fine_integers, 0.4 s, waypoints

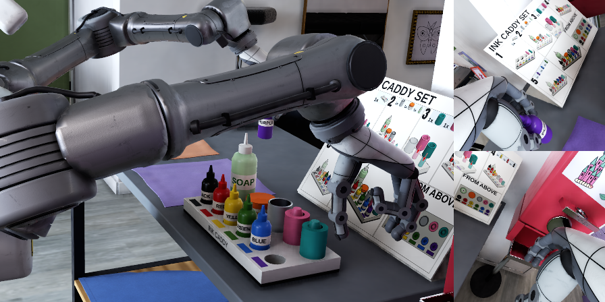R 468 -527 184, 0 0 -100, 97 -26 0, 56, tips 13 15 134, 25 86 135, 7 87 135, -11 44 71. L 672 93 161, 0 0 -100, -84 54 1, 25, tips 15 -28 134, 26 -70 136, 6 -70 135, -11 -47 60. Base. Camera -56 -1136 525, 44 85 -31, 90 -44 6
46778,-52715,18358,-24939,-19073,-7,5579,1270,1464,13386,2547,8649,13531,677,8678,13521,-1071,4372,7080,67214,9258,16101,15109,-27534,-88,2528,1495,-2845,13385,2620,-6982,13567,646,-7005,13494,-1065,-4694,6017,0,0,0

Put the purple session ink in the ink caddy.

46758,-52717,18370,-24934,-19075,-24,5602,1278,1424,13380,2596,8682,13531,674,8682,13517,-1074,4416,7033,64125,-5845,17575,13817,-28201,39,1039,1498,-4558,12973,2463,-6039,13292,599,-6259,13232,-1064,-4628,6029,-1,-4,-1
